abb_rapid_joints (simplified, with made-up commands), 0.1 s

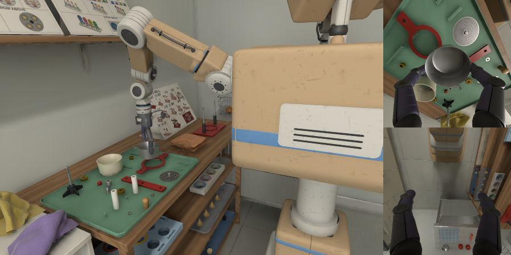R joints 141 -10 -100 90 -68 49 106, 283 14 329, 0 0 -100, 0 100 0, 126, tips 0 -74 146, 0 74 147. L joints 32 131 -82 114 -39 16 136, 48 629 130, -1 1 -100, -61 -79 0, 79, tips 0 50 146, 0 -45 146. Torso joints 544. Base. Camera -661 25 518, 83 46 -33, 47 -88 -5
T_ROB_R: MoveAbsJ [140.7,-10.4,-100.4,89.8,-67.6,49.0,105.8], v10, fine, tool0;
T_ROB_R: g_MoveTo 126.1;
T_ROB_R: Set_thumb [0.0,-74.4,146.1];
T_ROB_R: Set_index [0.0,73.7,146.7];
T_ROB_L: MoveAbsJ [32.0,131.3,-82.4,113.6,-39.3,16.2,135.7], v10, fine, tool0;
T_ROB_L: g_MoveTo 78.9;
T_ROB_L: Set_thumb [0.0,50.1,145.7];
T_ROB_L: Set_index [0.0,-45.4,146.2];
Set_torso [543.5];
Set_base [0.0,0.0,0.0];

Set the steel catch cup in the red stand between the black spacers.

T_ROB_R: Set_index [0.0,73.6,146.8];
T_ROB_L: MoveAbsJ [30.2,130.2,-72.4,121.3,-43.7,13.1,144.6], v400, fine, tool0;
T_ROB_L: g_MoveTo 64.0;
T_ROB_L: Set_thumb [0.0,34.0,144.9];
T_ROB_L: Set_index [0.0,-22.5,143.2];
Set_base [-0.1,-0.1,0.0];
